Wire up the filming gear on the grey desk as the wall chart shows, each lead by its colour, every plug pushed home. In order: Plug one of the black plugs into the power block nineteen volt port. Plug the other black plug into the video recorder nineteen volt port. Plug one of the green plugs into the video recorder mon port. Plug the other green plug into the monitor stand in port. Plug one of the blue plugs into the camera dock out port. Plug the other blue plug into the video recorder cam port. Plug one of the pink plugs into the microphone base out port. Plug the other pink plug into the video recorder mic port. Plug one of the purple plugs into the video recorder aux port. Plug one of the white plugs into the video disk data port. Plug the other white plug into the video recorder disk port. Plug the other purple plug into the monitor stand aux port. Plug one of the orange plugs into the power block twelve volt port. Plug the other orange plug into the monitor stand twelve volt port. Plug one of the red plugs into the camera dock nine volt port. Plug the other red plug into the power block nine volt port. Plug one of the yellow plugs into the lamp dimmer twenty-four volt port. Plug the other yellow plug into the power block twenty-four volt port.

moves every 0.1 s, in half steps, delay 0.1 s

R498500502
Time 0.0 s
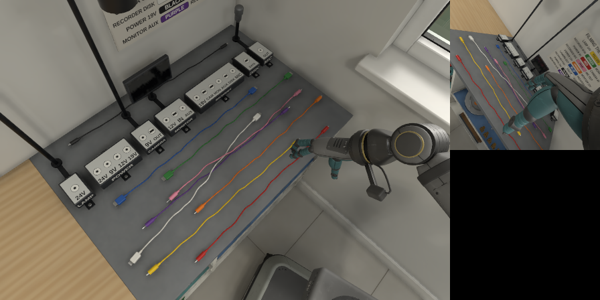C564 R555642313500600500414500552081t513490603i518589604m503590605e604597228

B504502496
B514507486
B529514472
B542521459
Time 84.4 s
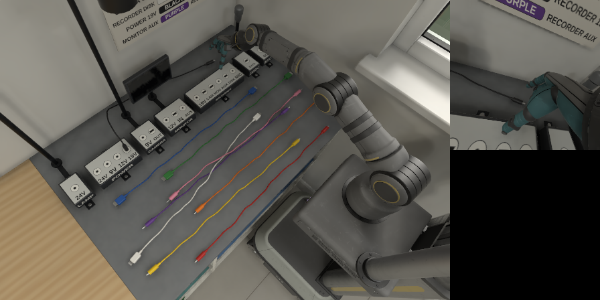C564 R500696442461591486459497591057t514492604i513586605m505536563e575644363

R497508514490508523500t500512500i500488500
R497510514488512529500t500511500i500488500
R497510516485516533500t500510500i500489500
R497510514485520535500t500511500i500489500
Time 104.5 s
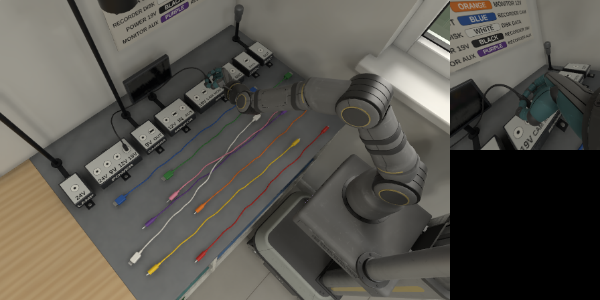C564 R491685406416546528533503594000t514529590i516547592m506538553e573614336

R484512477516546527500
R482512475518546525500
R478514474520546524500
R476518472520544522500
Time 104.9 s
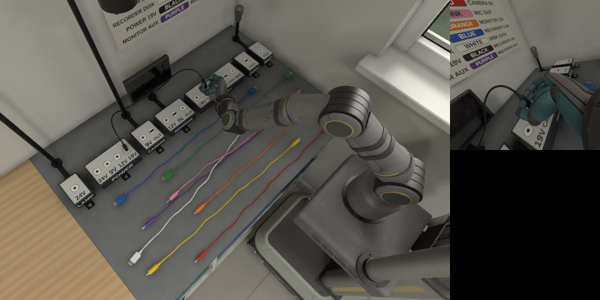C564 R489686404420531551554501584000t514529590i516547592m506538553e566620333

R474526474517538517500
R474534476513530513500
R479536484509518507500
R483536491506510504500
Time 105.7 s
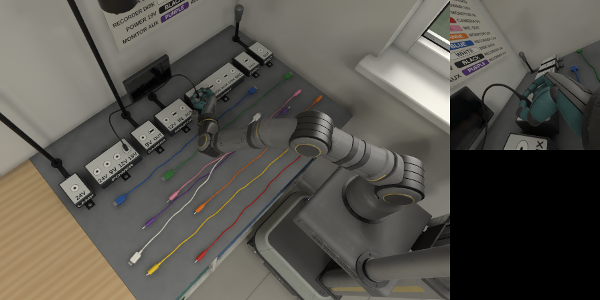C564 R483694400431517570571499570000t513530590i516547592m506538553e554639330

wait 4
Rt505521486i505479482m500500499
hold
hold
R500504506503500508500
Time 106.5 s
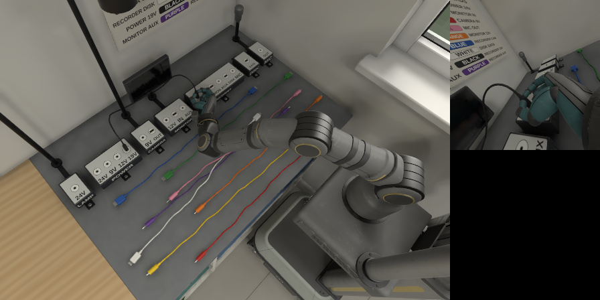C564 R483694400431517570571499570000t514529590i516547592m506538553e554639330

R499510512507500519500
R499516518510500525500
R498518520512500529500
R499516518
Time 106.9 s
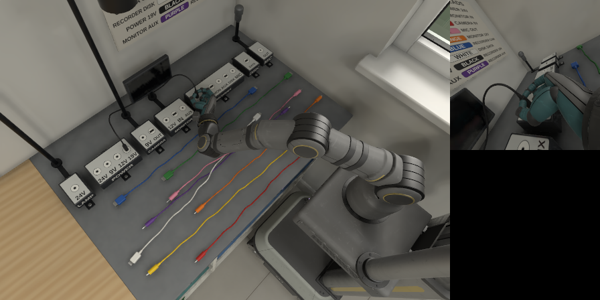C564 R483695401430511571571502570000t514529590i516547592m506538552e553642331

R499514516505500514500
R499510514
R501510514
R501508512
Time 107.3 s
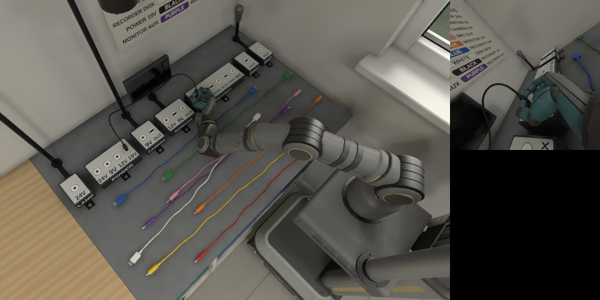C564 R482697403430501571571506570000t514529590i516547592m506538552e552647331

R501506510
R502506506
R500506500
R500508498
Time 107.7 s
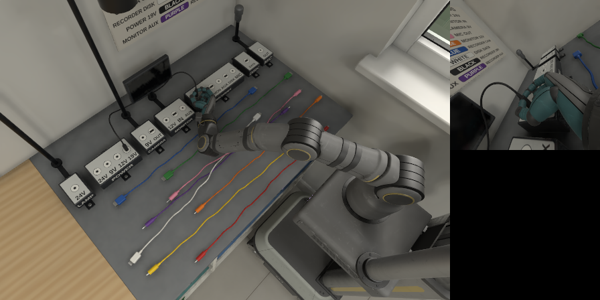C564 R482698405430501571571506570000t515529590i516547592m506538552e552648332

R500510496
hold
hold
hold
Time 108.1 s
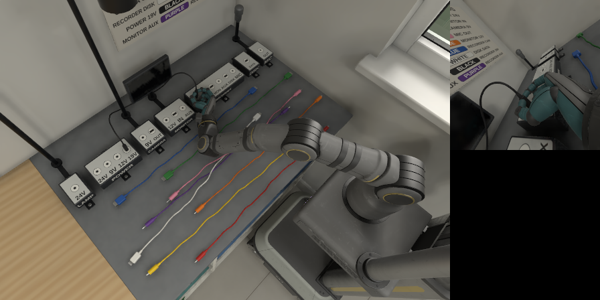C564 R482698404430501571571506570000t515529590i516547592m506538552e552649332

R498512498491500491500
R498518496481500482500
R496522494474500474500
R496524494472500472500
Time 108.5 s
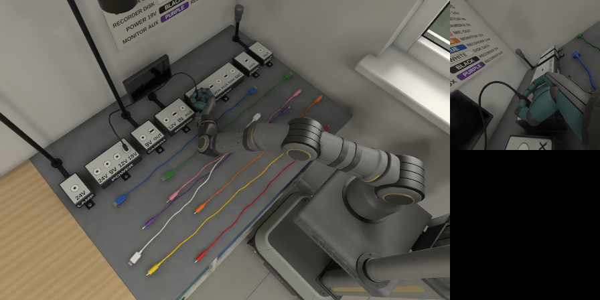C564 R482699404430504571571506570000t516529590i516547592m506538552e552648332

R496524494478498478500
Rt503521487
hold
Rt502521486
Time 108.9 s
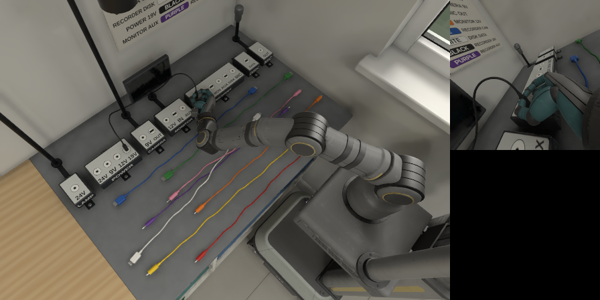C564 R482701404431520570572506569000t516530590i516547592m506538552e554644334

hold
hold
R500506498t501512494i502488493
R502498500t501500500i500499500
R502492502t500499500i500501500
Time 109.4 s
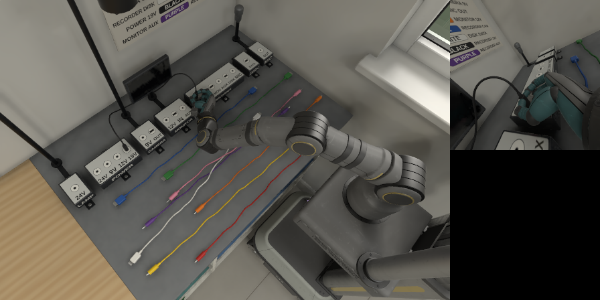C564 R482701404431522569572506569001t516529589i516547592m506538552e554644334

R502488502498502500500t500498500i500501500
R500480502t500498500i500501500
R502474502i500502500
R502476502500500500500
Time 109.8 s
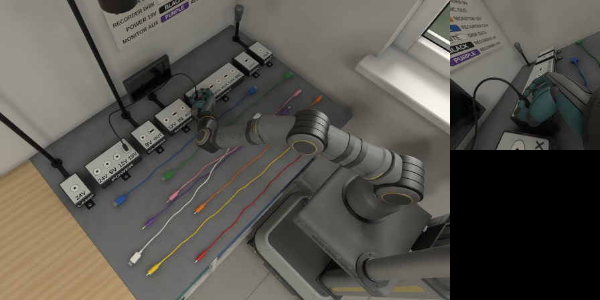C564 R482700404432523569572506569004t516527590i516550593m506538552e554642334

Ri500501499
Rt500501500i500502499m500499504
Rt499501500i499501499m500498506
Rm500499507
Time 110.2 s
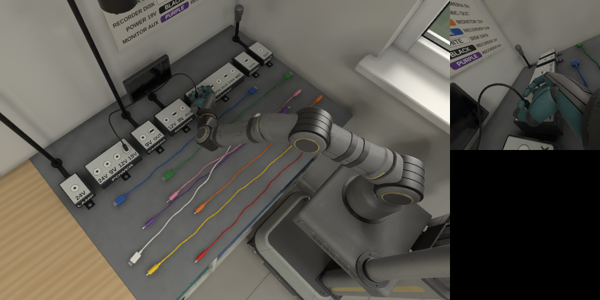C564 R482697404432523569572506569006t516526590i516551592m506538553e555640334

Rm500500505
Rm500500504
hold
hold
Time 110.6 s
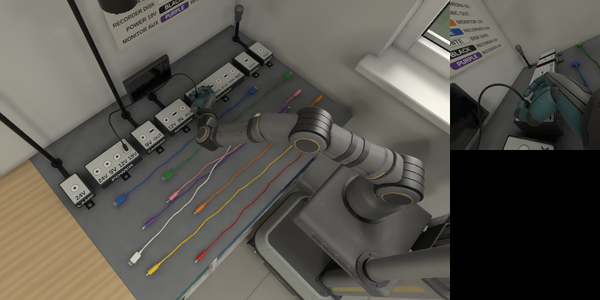C564 R482697404432523569572506569005t515527590i515552591m506536561e555640334

R513492489t499494501i499506500m499500501
R526482476t499491501i499509500
R539460461t499492501
R550440454t499495500
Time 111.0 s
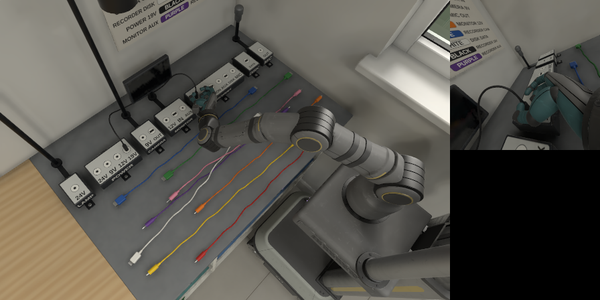C564 R484696402431523569572506569014t515521591i514558591m505536562e555638333

R558412454497494492500i500501500
R563394461495488482500
R574398482492478471500
R584414505491474465500
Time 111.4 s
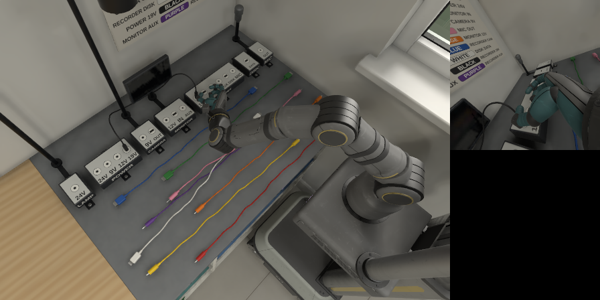C564 R492684395430527566570504572018t514518591i514561591m505536562e562624330

R588442525489470461500
R585464537489468459500
R577482540491466459500
R569492542491464459500
